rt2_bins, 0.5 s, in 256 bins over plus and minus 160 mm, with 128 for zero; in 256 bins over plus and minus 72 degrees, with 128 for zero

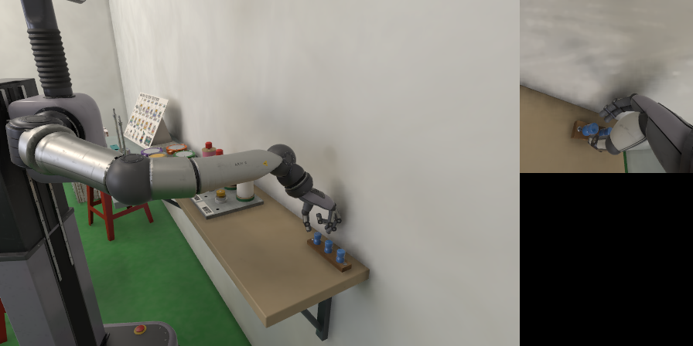R 677 -197 56, 0 0 -100, 100 -8 0, 33, tips 12 17 105, 20 61 105, 5 62 106, -8 34 55. Base. Camera 491 -835 462, 7 92 -38, 100 -7 -1

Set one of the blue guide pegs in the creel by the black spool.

0 128 129 115 128 128 128 208 128 135 128 128 121 128 128 119 128 128 128 128 128 128 128
